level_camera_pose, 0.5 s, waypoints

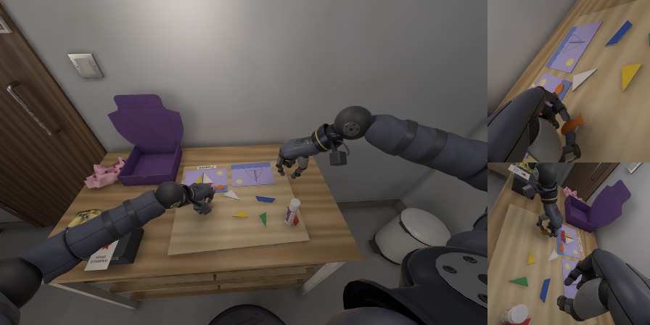R 137 411 364, 0 100 0, -93 0 37, 8, tips 15 30 125, 15 64 125, 7 44 74, -10 41 66, -22 39 60. L -142 601 369, 0 100 0, -43 0 -90, 8, tips 17 -30 107, 18 -62 109, 6 -44 67, -10 -42 60, -21 -40 55. Base. Camera 632, 0 71 71, 100 0 0
R534603341500600500407500537008t500500500i500500500m500500500r500500500l500500500 L465650342500600500457500410008t500500500i500500500m500500500r500500500l500500500 B500500500

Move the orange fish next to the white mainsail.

R534603341500600499407500537007 L472656340500600500506500400004t500498498i500504498r501501501l500500501
